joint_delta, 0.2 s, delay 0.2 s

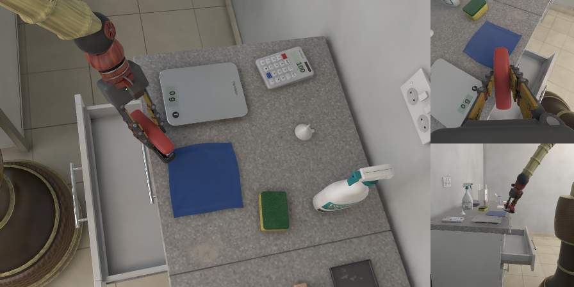R joints -10 -5 76 76 -66 35 -53, 582 -45 369, 33 -47 -82, -86 -51 -5, 34. Torso joints 333. Camera 534 -436 1315, 19 33 -92, 97 -20 12

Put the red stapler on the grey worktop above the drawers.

R547655402388526479390466
